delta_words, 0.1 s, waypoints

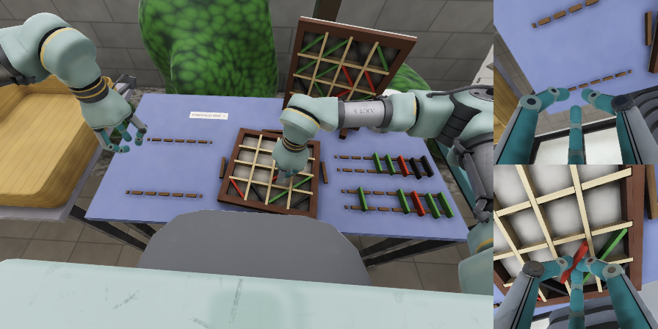R 111 543 314, -1 100 2, 53 2 -85, 2, tips 0 -12 146, 5 5 144, -5 5 144. L -299 424 340, 0 100 0, 99 0 14, 21, tips 0 18 147, 17 -9 147, -16 -9 147. Base. Camera 599, 0 84 54, 100 0 0

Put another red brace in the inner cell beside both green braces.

R down 11 ccw 1 open 23t500526483i474481476m526483477 L right 0 close 1t500501500i500500500m500500500 B500500500
